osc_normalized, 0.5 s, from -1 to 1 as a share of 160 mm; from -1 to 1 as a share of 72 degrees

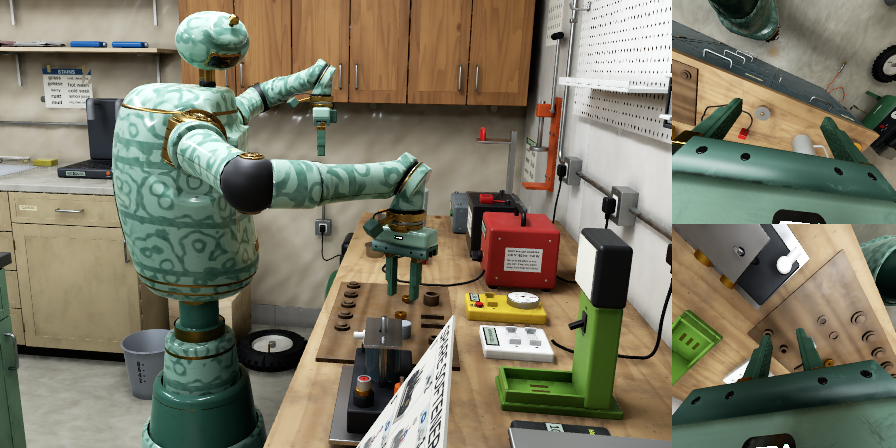R 448 -403 144, 0 -1 -100, -80 60 -1, 35. L 309 341 310, 0 0 -100, 0 100 0, 110. Base. Camera 276 -1489 542, 4 97 -24, 100 -4 1

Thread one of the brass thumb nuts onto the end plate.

[0.100, 0.679, -0.173, -0.002, 0.003, 0.242, 0.32, 0.000, 0.000, 0.000, 0.000, 0.000, 0.000, -1.00, 0.000, 0.000, 0.000]
